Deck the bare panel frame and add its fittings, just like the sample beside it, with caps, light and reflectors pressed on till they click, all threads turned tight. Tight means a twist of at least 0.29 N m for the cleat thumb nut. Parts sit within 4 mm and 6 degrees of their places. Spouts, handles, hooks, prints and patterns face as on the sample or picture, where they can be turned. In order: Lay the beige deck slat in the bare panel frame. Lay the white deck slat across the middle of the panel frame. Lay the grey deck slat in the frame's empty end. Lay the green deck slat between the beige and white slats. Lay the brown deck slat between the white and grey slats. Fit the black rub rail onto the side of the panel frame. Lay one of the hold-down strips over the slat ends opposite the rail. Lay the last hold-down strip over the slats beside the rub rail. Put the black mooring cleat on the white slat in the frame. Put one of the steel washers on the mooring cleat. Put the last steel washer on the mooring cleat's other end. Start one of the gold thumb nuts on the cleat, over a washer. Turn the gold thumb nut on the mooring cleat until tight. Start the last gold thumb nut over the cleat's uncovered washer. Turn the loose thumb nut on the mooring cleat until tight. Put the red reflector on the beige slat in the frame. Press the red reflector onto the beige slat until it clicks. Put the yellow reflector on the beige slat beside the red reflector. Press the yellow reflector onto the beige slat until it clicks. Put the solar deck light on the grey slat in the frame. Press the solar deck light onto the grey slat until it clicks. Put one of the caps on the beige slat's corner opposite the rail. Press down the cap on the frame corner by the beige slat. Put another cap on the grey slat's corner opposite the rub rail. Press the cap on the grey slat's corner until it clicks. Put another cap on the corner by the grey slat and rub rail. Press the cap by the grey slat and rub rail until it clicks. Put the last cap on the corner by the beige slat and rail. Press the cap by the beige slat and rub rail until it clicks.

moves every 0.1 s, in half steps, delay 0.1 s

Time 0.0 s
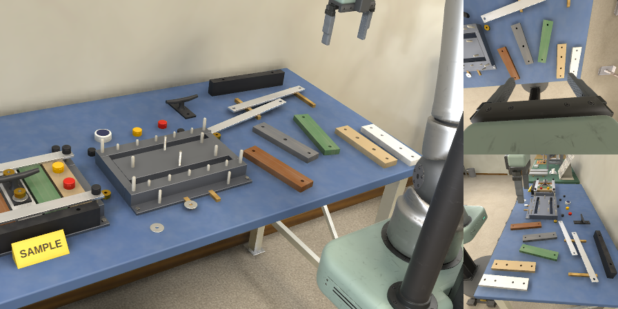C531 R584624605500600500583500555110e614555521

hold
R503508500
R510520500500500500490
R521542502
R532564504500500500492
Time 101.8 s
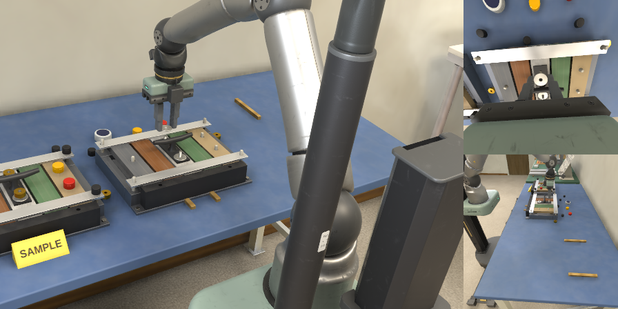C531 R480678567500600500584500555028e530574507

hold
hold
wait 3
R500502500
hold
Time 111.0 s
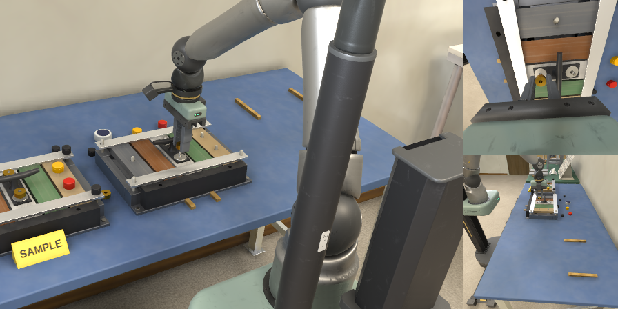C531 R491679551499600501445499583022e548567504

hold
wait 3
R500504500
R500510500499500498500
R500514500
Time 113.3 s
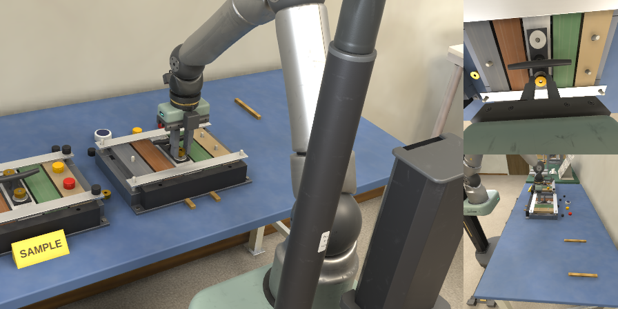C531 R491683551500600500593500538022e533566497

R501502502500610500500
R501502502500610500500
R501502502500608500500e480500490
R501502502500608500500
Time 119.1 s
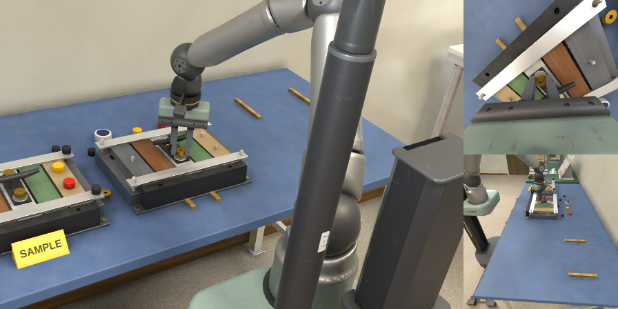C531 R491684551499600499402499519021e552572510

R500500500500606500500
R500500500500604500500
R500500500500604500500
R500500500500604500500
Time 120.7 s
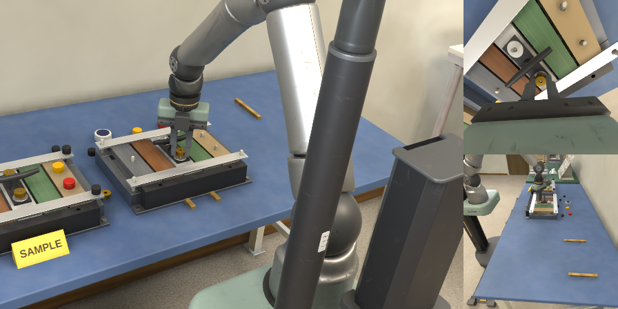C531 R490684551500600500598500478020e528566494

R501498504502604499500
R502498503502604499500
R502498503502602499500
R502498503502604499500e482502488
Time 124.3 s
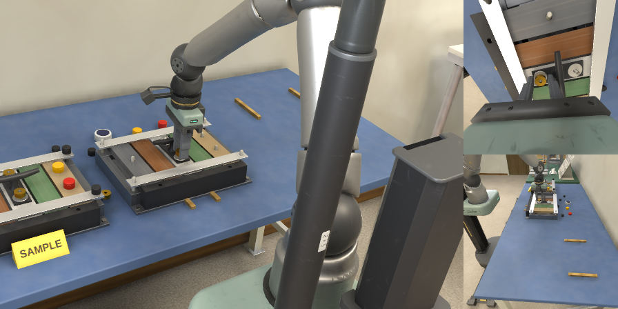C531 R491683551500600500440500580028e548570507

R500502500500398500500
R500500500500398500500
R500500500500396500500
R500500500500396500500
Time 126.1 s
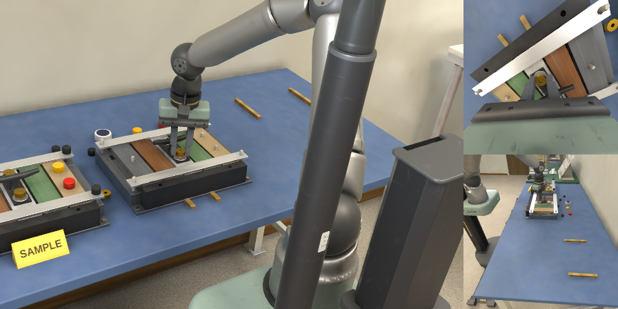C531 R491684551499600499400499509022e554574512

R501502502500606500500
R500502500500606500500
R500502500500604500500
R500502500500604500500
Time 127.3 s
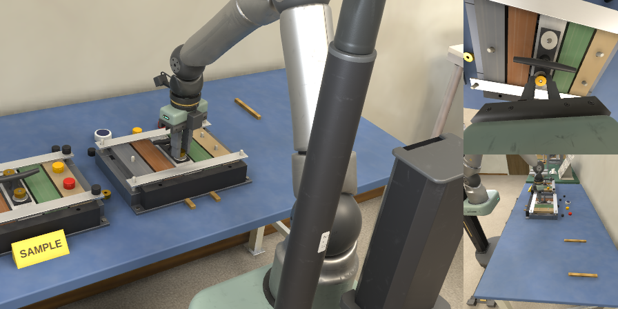C531 R491684551500600501578499562022e535566498

R500502503500604500500
R500502503500604500500
R500502503500602500500
R500502503500604500500
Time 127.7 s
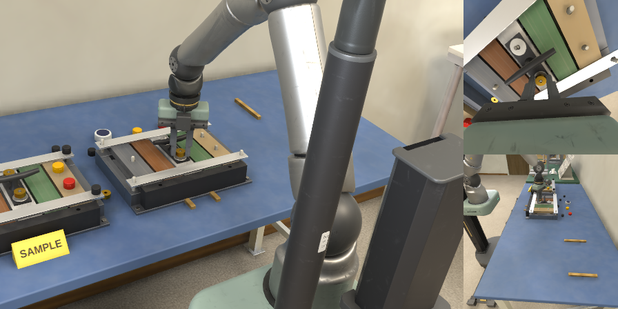C531 R491684551501600500599499488022e529566495

R500502503500604500500
R502502503500604500500
R502502503500604500500
R502502503502604499500
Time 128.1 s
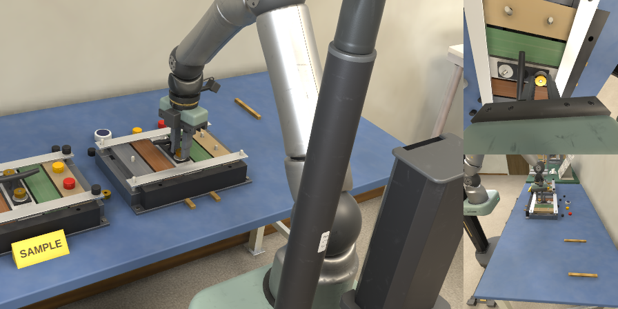C531 R490684551500600499561499421022e524566492

R501502502502604499500
R501502502502604499500
R501502502500604500500e480504490
R501502502500604500500
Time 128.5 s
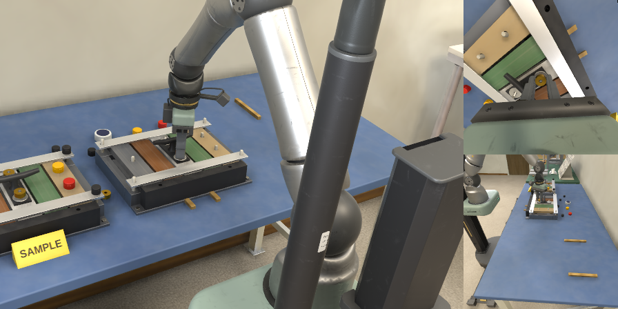C531 R490684551500600499487499401022e519566488

R501502502500602500500
R501502502499596498510
R503502500499558498507
R503502500500510500500
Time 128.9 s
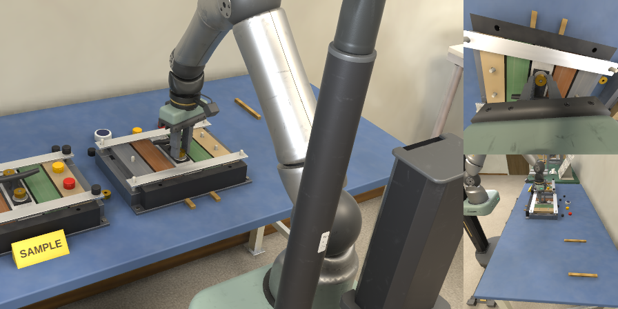C531 R491684551500600499430499429030e514568486

R500500500500458500500
R500500500500418500500
R500500500500400500500
R500500500500398500500
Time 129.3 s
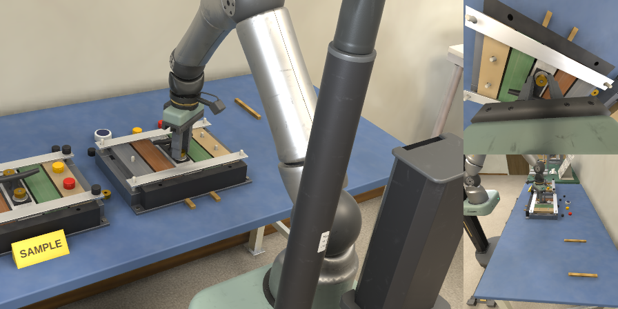C531 R491684551500600499473499404029e518567488

R499500498500396500500
R500500500500396500500
R500500500500398500500
R498500501500396500500
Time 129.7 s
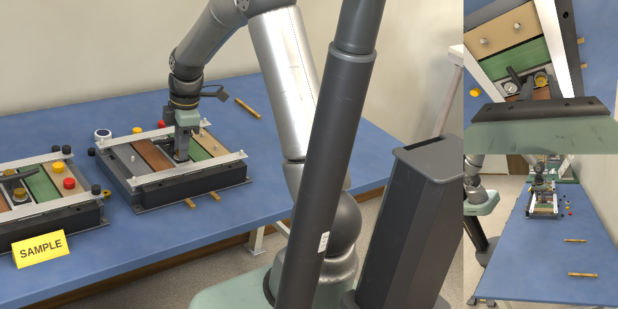C531 R491684551501600500550499413029e523566491

R500500500500396500500
R500500500500396500500e531498520
R500500500500396500500
R500500500500398500500
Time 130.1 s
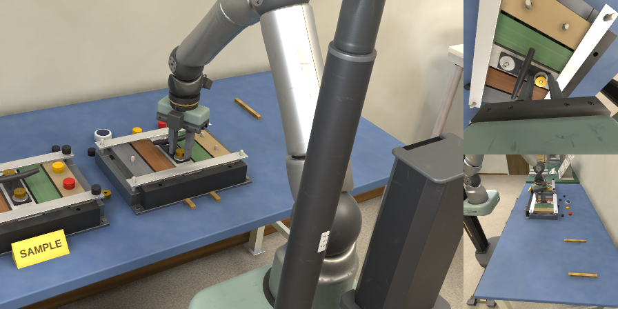C531 R491684551501600501597500475029e529566495

R499500498500398500500
R500500500500396500500
R501500502500396500500
R500500500499396498500
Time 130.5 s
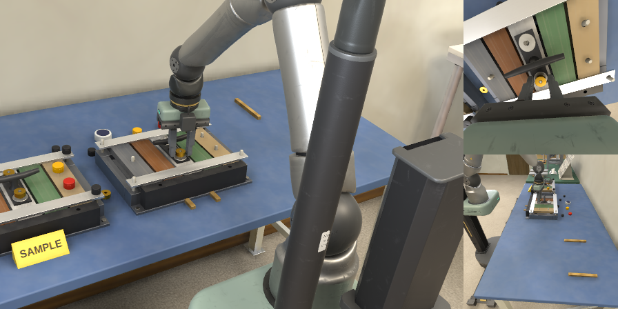C531 R491684551500600501586500551029e534566498

R500500500499396498500
R500500500500396500500
R500500500500398500500
R500500500500396500500
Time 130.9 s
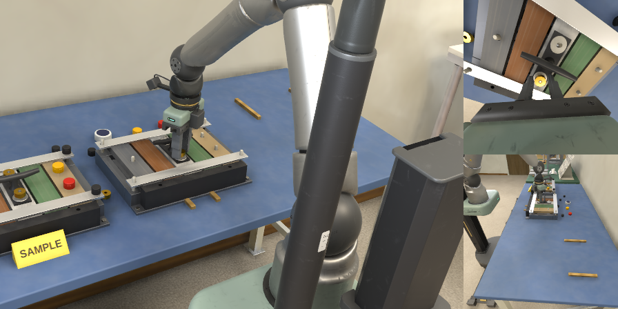C531 R491684551500600501525499597029e539567501

R500500500500396500500
R502500499500396500500
R500502500500396500500e535514524
R501502502500396500500
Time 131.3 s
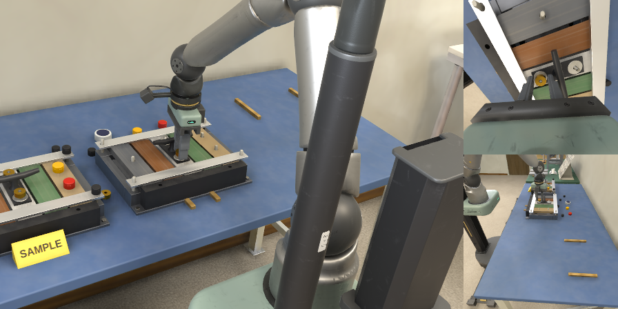C531 R491684551500600500448500585029e546569506

R501500502500398500500
R499500498500398500500
R500500500500396500500
R500500500500396500500
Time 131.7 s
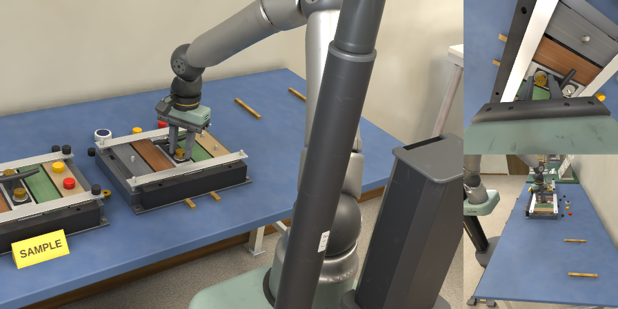C531 R491684551500600500403500523029e553573511

R500500500500396500500
R500500500500404500500
R500500500500440500500
hold
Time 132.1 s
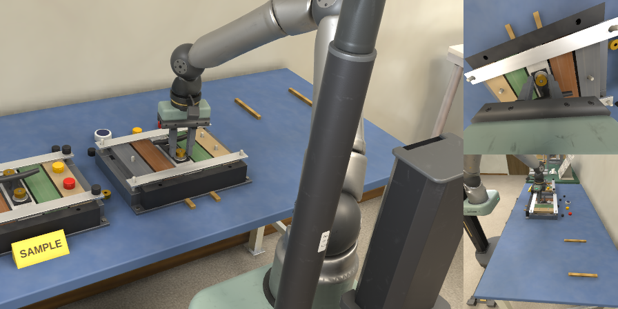C531 R491684551500600500409500459029e558577515

hold
R500500500500500500480
hold
hold
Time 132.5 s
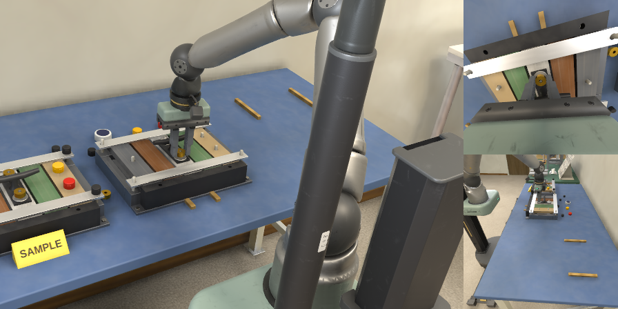C531 R490684551500600500409500458021e558577515

hold
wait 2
R501500502500546500500
R501500502500590500500
R501500502500604500500
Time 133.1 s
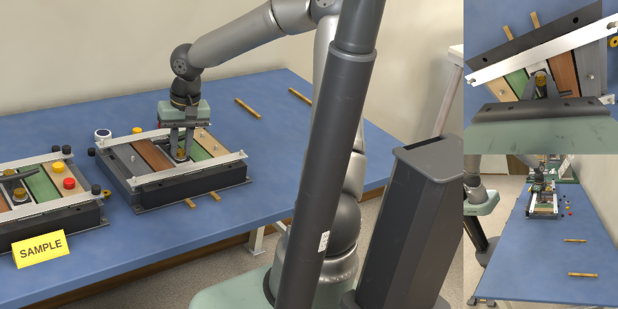C531 R491684551500600499401500490021e555574513

R500500500500604500500e476482480
R500500500500604500500
R500500500500604500500
R500500500500604500500
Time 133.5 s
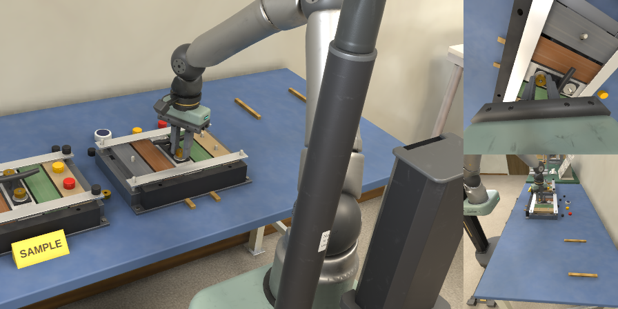C531 R491684551499600500423500563021e549571508

R500500500500604500500
R500500500500604500500
R500500500500604500500
R500500500500604500500
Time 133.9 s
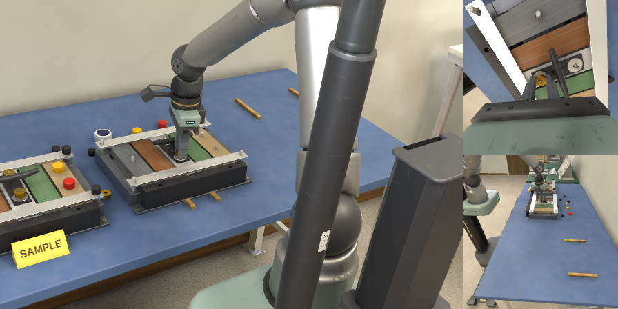C531 R491684551499600500491500600021e542568503

R498500501500604500500
R500500503500604500500
R500500503500602500500
R500502503500602500500
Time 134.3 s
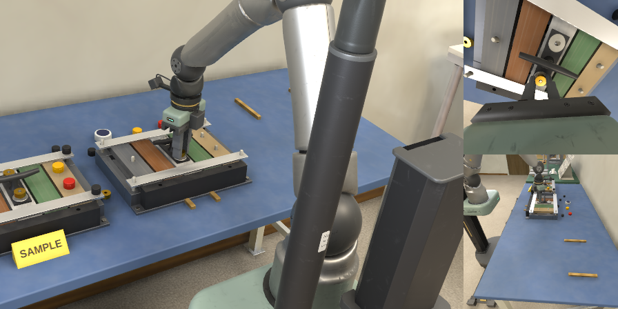C531 R491684551500600501564500577020e536566499

R500502503500604500500
R500502503500604500500
R500502503500604500500
R500502503500604500500
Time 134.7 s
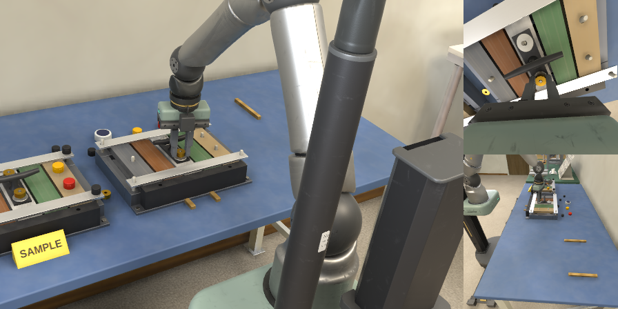C531 R491684551500600501600500508020e530566495

R500502503500604500500e480502490
R500502503500604500500
R502502503500604500500
R502502503500604500500
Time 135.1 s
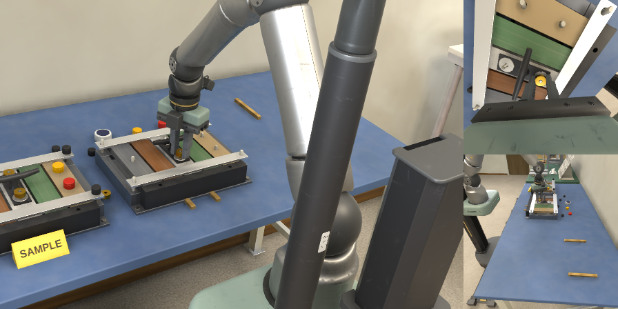C531 R490684551500600500576500435020e525566492

R502502503500604500500
R501502502500604500500
R501502502499604498500
R501502502499604498500
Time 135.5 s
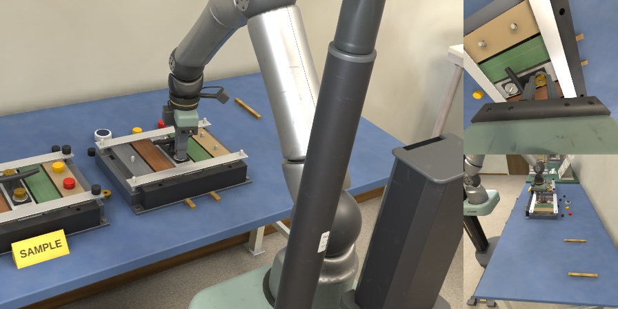C531 R490684551500600500507500400020e520566489

R501502502500604500500
R503502500500604500500
R503502500500596500510
R503502500500556500508
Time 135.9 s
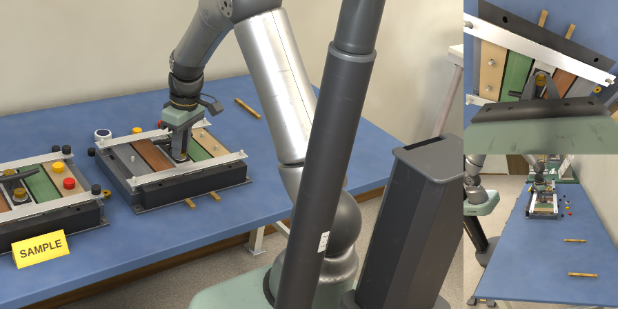C531 R490684551500600499435500424023e514568486

R501502502500510500500
R500500500500458500500e515496511
R500500500500418500500
R502500499500402500500
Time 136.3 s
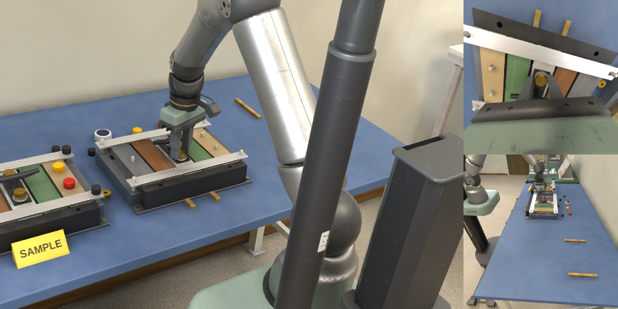C531 R491684551500600499455500411028e516567487

R499500498500398500500
R500500500500396500500
R501500502500396500500
R500500500500396500500
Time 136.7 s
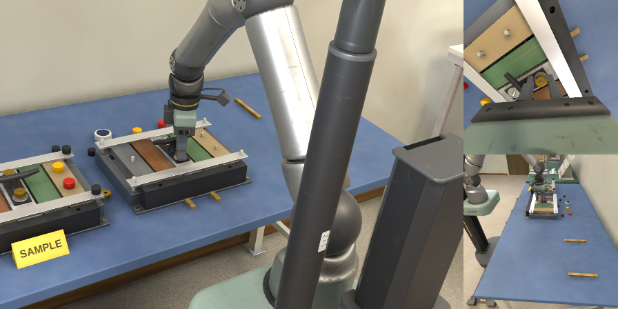C531 R491684551501600500532500405028e521566491

R500500500500396500500
R500500500500396500500
R500500500500396500500
R500500500500398500500
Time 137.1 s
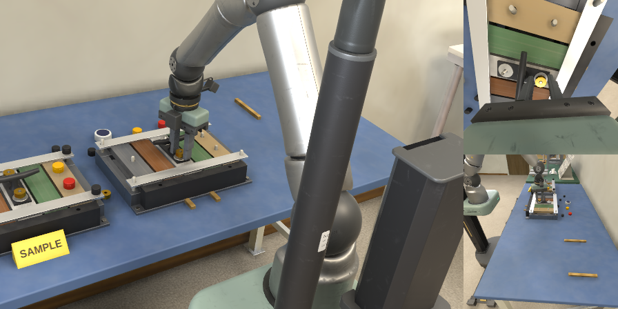C531 R491684551501600500590500456028e527566493

R500500500500398500500
R500500500500396500500e530502518
R499500498500396500500
R500500500500398500500
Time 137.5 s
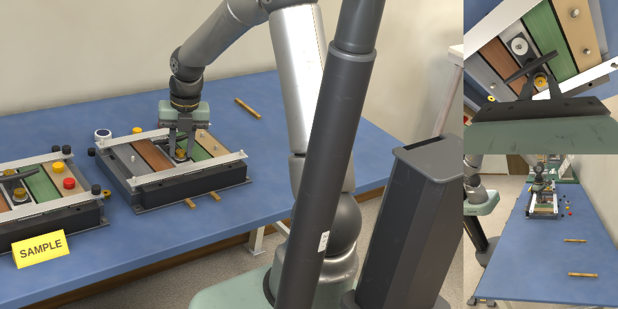C531 R491684551500600501594500533028e533566497

R500500500500396500500
R500500500500396500500
R500500500500396500500
R500500500500396500500
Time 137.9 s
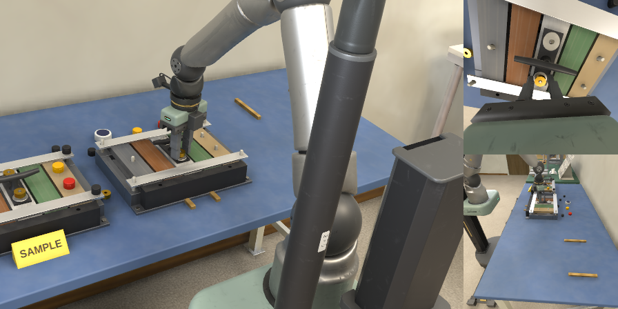C531 R491684551499600501543500590028e538567501

R500500500500396500500
R500500500500398500500
R500500500500398500500e533512523
R500502500500396500500
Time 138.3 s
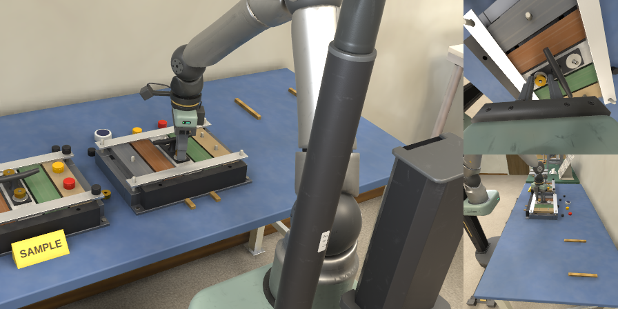C531 R491684551499600500466500594028e545569505

R501500502500396500500
R500500500500396500500
R500500500500398500500
R500500500501398502500
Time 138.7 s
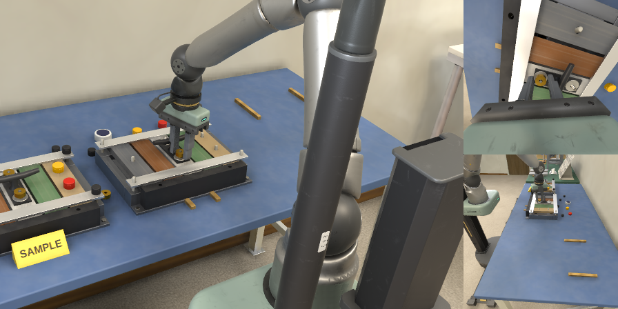C531 R491684551500600499409500542028e551572510

R500500500501396502500
R500502500500396500500
R500502500500404500500
R500500500500440500500
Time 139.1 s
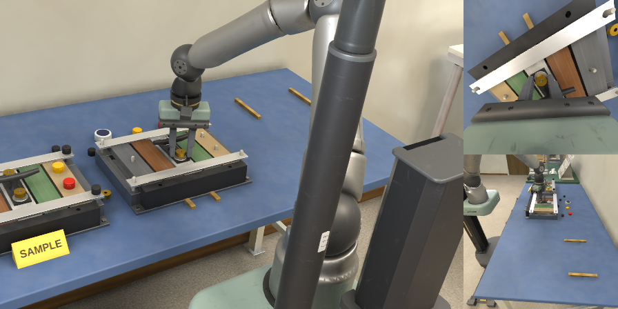C531 R491684551500600499406499467028e557576515

hold
R497500500500498500500
R500500500500500500481
hold
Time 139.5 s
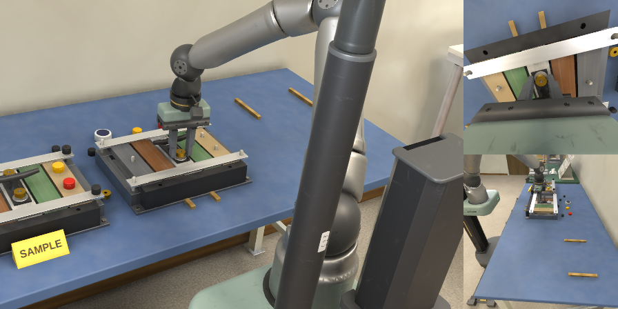C531 R490684551500600499409500458022e558577515

hold
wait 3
R501500502500544500500
R501500502500588500500e478482483
R501500502500604500500
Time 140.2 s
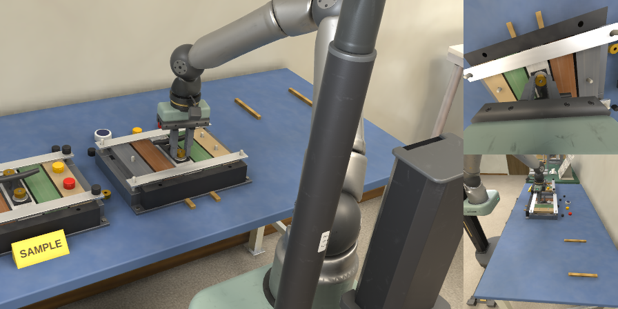C531 R490684551500600499402499479022e556575514

R500500500500606500500
R500500500500606500500
R500500500500604500500
R500500500500604500500
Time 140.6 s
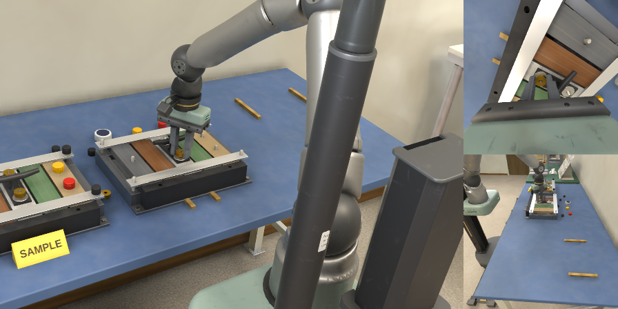C531 R491684551499600500417500556022e549571508

R500500500500604500500
R500500500500602500500
R500500500500602500500
R500500500500604500500
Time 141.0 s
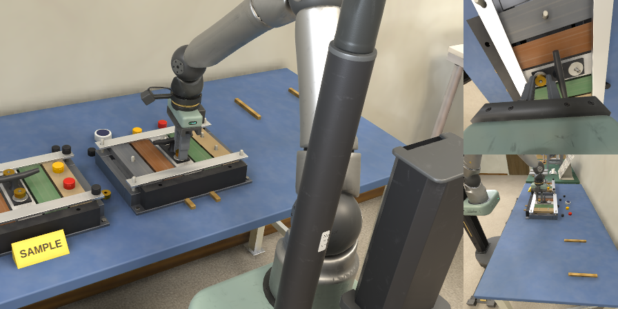C531 R491684551499600500481500598022e542568503

R498500501500604500500
R500500503500604500500
R500500503500604500500e478498486
R500500503500604500500
